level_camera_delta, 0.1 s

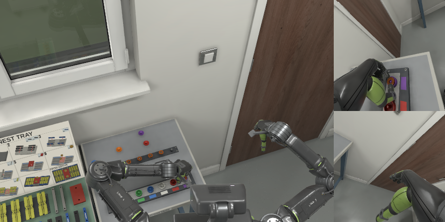R 415 1367 932, 0 100 0, -8 0 100, 96, tips 15 -12 123, 21 106 124, 4 106 125, -13 107 122, -28 104 102. L 85 1587 854, 0 100 0, -65 0 -76, 8, tips 18 -30 107, 18 -63 108, 6 -44 67, -10 -41 59, -21 -41 53. Base. Camera 2406, 0 78 62, 100 0 0

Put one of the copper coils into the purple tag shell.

R500500500 L500499500500500500503t500504501i499497500m500500500r500500501l500500501 B500500500
